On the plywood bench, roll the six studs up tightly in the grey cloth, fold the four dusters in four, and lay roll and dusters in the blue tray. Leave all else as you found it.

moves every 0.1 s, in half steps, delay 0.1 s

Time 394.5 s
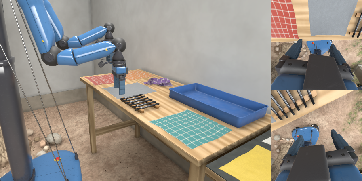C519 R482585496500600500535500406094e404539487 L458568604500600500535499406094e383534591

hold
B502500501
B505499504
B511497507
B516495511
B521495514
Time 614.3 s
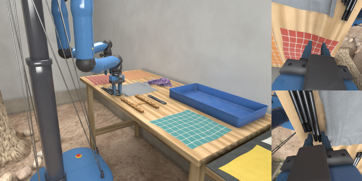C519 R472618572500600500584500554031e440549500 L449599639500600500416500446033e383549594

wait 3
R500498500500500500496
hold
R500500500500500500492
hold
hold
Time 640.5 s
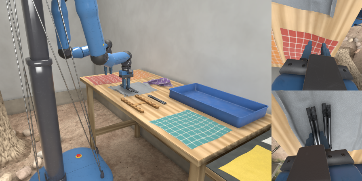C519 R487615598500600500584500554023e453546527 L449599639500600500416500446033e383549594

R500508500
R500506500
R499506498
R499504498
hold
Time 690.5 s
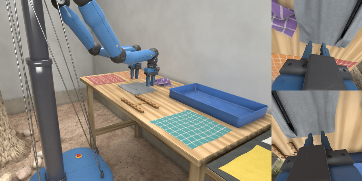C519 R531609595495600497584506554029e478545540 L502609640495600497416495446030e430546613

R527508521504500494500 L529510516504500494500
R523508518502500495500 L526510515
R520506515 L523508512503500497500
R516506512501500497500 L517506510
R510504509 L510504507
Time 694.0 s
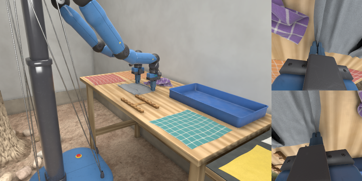C519 R536619600500600500584500554003e482540545 L508619644500600500416500445006e436541615

hold
hold
R498500496 L500500500
R497496497500500500500 L500496500
R499492498502500499495 L499492498502500499500
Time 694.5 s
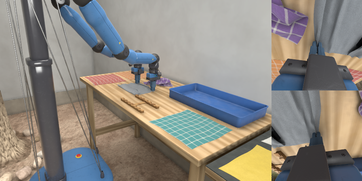C519 R536619599500600500584500554003e482541544 L508619643500600500416500445006e436541615

R499488498 L497486497
R497484499502500499500 L494482496501500497500
R496480500501500497500 L497482497
R497480499501500497500 L495482498501500497500
R497482497501500497500 L497480497503500497500
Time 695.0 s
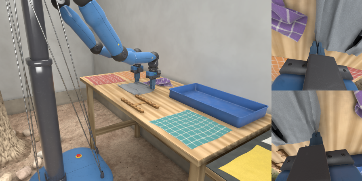C519 R535615599502600501584498554002e480543542 L507615643502600501416502445006e433544613

R497480497503500497500 L494480496503500497500
R494478496503500497500 L493478494503500497500
R490476493502500495500 L490474493503500497500
R488472492504500494500 L488472492502500495500
R487472490504500494500 L487472490504500494500
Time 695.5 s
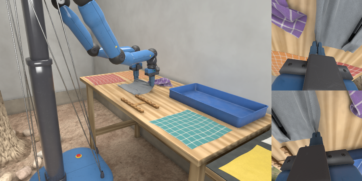C519 R534609598506600504584493554002e476547539 L505609641506600504416507446006e428548611

R485470491504500494500 L485472491504500494500
R485472491504500494500 L485474491504500494500
R484476489504500494500 L484474489504500494500
R482476488504500494500 L482476488504500494500
R479476487504500494500 L482476488504500494500
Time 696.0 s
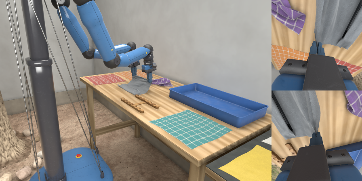C519 R530601595512599508583486554002e469551533 L501601639512599508417514446006e420552608

R478478485504500494500 L479476487504500494500
R478478485504500494500 L476478484505500496500
R476478484502500495500 L475480483505500496500
R475480483502500495500 L475482483502500495500
R475486483504500494500 L476484484502500495500
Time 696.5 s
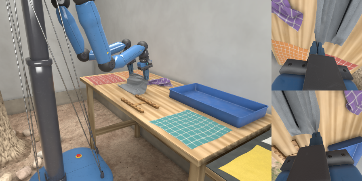C519 R523595591517598511582479553002e462555527 L495595635517598512418521447006e412556604

R474488485505500496500 L476488484504500494500
R474490485503500497500 L473492483
R475494483502500495500 L473494483503500497500
R475494483504500494500 L475494483504500494500
R473494483505500496500 L475494483
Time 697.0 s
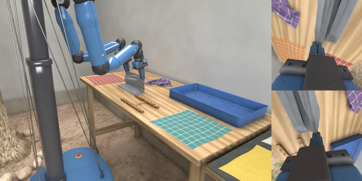C519 R516592586522596514581474553002e455558520 L488592630522596515419527448006e402559600

R473496483503500497500 L473496483503500497500
R475498483502500495500 L473498483502500495500
R475498483502500495500 L473498483502500495500
R473498483503500497500 L475498483503500497500
R474500485503500497500 L475502483505500496500
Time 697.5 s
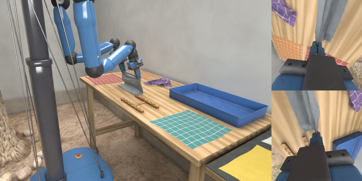C519 R510591582526595517580469552002e448560512 L481591626526595517420531448006e392560597

R476506484504500494500 L476504484504500494500
R475510483504500494500 L473508483502500495500
R473512483504500494500 L473512483503500497500
R475514483 L476516484503500497500
R478516484503500497500 L476518484502500495500
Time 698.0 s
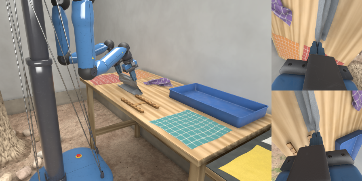C519 R502594577531593520578463551002e441561503 L473593621531593520422537450006e381561594

R479520487505500496500 L478518485504500494500
R479520487504500494500 L481518486
R482518488 L482520488503500497500
R484520489503500497500 L483520490503500497500
R484522489503500497500 L484522489502500495500
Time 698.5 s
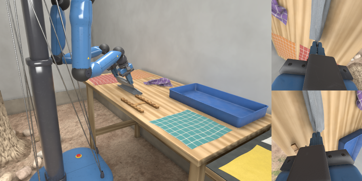C519 R496599574535591522576459550002e436560494 L468599617534591523424542450006e370560593

R484522489503500497500 L485524491
R485524491 L485524491501500497500
R488526492501500497500 L488524492
R490524493501500497500 L490524493501500497500
R491522495501500497500 L491522495501500497500
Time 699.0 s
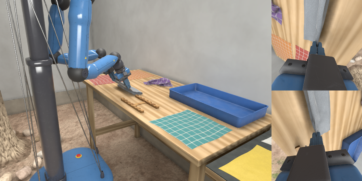C519 R492606571537590524575456549002e433559488 L464606615537590524425544451006e363559592

R491522495501500497500 L493520494
R493520494 L494522496502500499500
R496520495502500499500 L494522496
R495520498 L494520496501502497500
R495520498 L497518497
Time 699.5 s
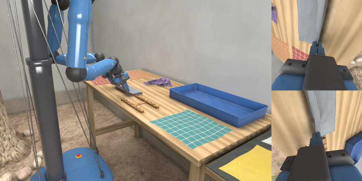C519 R491612570538589525575454548002e432558484 L462612614538589525425546452006e360558593

R497516497501500497500 L497516497
R497514497 L497514499
R497510499 L497510499
R500504500 L500504500
L500502500
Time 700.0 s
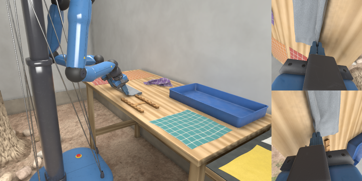C519 R490615570539588525574453548002e432558483 L461615613539588525426547452006e359558593

hold
hold
R499500498 L497500499
R497502497 L497500497
R497502497 L497500497
R495502498 L495502498
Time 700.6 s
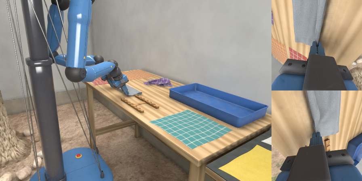C519 R489616569539588525574453548002e431558483 L461616613539588525426547452006e359557593

R494502496 L494502496
R493502494 L494502496
R494502496 L494502496
R494502496 L494502496
R494502496 L497502497
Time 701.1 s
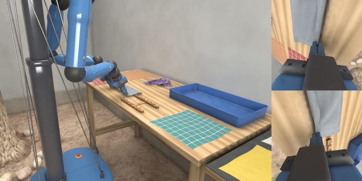C519 R488616568540588525574453548002e431557481 L460616612539588525426547452006e357557593

hold
R497500499 L497500499
hold
L500500500
hold
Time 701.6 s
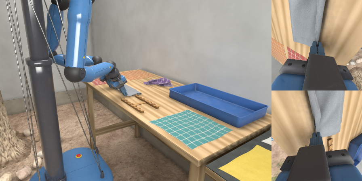C519 R487617568540588525574453548002e431557480 L459617612539588525426547452006e356557593

R500500500500500500513 L500500500502500499508
hold
hold
hold
hold
hold
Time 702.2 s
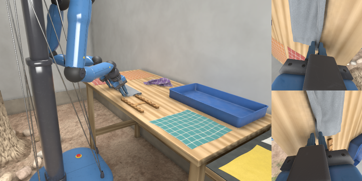C519 R487617568540588525574453548015e431557480 L459617612540588526426547453014e356557594

hold
hold
L500498500
R499496498 L499496498498500501500
R497494497499500503500 L497494497498500501503
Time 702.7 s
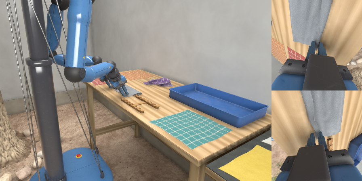C519 R487617568540588525574453548015e431557480 L459617612540588526426547453014e356557594

R495490498 L495490498499500503500
R495486498499500503503 L492488497497500503500
R493486494497500503500 L493484494497500503500
R494484496496500506505 L493482494498500505505
R495484498496500506500 L494484496496500506500
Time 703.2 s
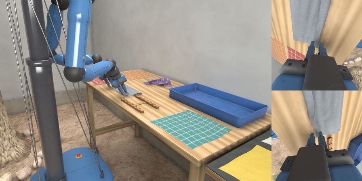C519 R486614567537590524575456549015e431557480 L457614611538590524425545452017e356557593

R497484499496500506503 L497486497496498506504
R501486502496500506500 L502488499496500506500
R503488507497500508506 L509488500494500507506
R508488514495500509500 L516486502492500508500
R511486519494500511507 L522486501493500510507
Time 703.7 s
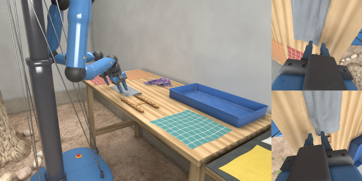C519 R485610567531593521578462550029e431558483 L457610610532592520422538450029e359558593

R512488523495498513500 L529486501491500510500
R517488528495498513507 L533488501490500511507
R517488530493500514500 L534488503490500511500
R517488530494500516507 L536488502490502511506
R518490531496500515500 L537490504490500511500
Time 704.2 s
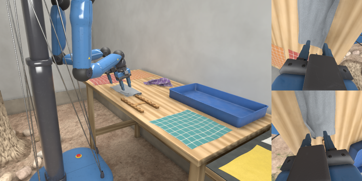C519 R489606574520597516581474552043e437560496 L465606610523597512419526447043e373560593

R517492530495500513505 L535492504489500509505
R516494526495500513500 L530494504489500509500
R515496524496500511504 L528496503491500508504
R513500520498500510500 L525500502492500508500
R512504519498498510503 L521506504492500508503
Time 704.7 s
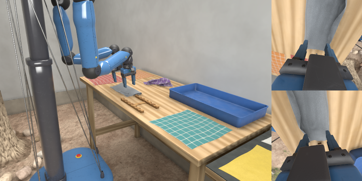C519 R494605582507599512584488553059e446561510 L474605611514599502417513446058e389561595

R514508518495498509500 L520510506492500508500
R514510516495500509503 L520512506494502507503
R513512514497500508500 L522512506493502505500
R513514514499500507500 L518512505493500505500
R509512511499500507500 L512512503495500504500
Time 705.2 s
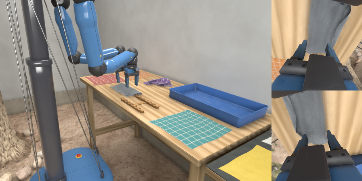C519 R497607586498600508584497554065e452559518 L480607613507600495416503446064e399559598

R506510508 L510510502497500503500
hold
hold
R499500498
L500500500
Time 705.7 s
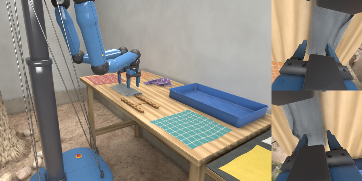C519 R499610588495600507584500554065e454558520 L483609613504600493416500446064e403559599

R500500500500500500503 L500500500500500500503
R500506500 L500506500
R497512499500500500504 L499512498500500500504
R497514497 L497514499
R497514499 L497514499
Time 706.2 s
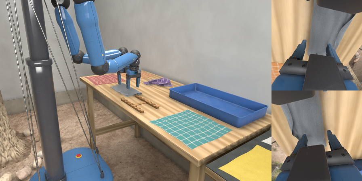C519 R499611588495600507584500554069e454559520 L483611613504600493416500446068e402559599

R499512498 L500512500
R499512498 L500512500
R500512500 L500510500
R501510502 L500510500
R500508500 L500510500
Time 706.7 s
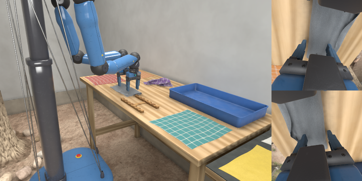C519 R499615588495600507584500554069e454559520 L482615613504600493416500446068e402559599

R500508500 L500510500
R500510500 L499508498
R500508500 L500506500
R500506500 L500506500
R500506500 L500506500
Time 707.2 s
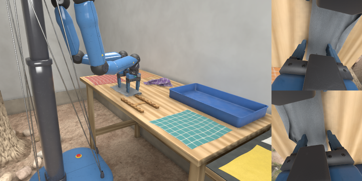C519 R499617588495600507584500554069e454559520 L482617613504600493416500446068e402559599

L500504500
R499502498 L500504500
hold
R500500500
hold
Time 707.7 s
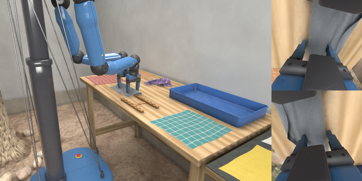C519 R499618588495600507584500554069e453559520 L482618613504600493416500446068e402559599

hold
R500500500500500500496 L500500500500500500497
hold
R500500500500500500493
hold
R501498502500500500495 L500500500500500500493
hold
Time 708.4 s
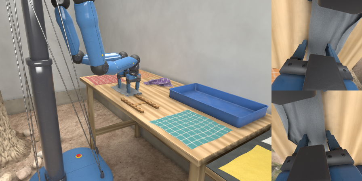C519 R499618588495600507584500554062e454559520 L482618613504600493416500446065e402559599

L501498502
hold
R500500500
R500500500500500500497 L502500499502500499497
hold
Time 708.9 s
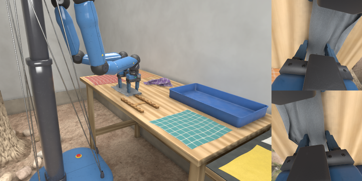C519 R499618588495600507584500554057e454559520 L482618613504600492416499446058e402559599

hold
hold
R500500500
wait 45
R500500500500500500497 L500500500500500500494
hold
hold
hold
hold
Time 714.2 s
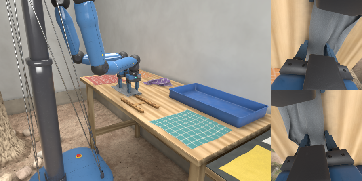C519 R499618588495600507584500554051e454559520 L483618613504600493416500446055e402559599

hold
hold
hold
R500500500500500500496 L500500500500500500497
hold
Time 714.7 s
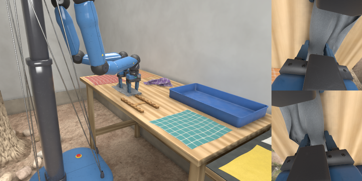C519 R499618588495600507584500554051e454559520 L483618613504600493416500446050e402559599

hold
hold
R500500500500500500494 L500500500500500500494
hold
hold
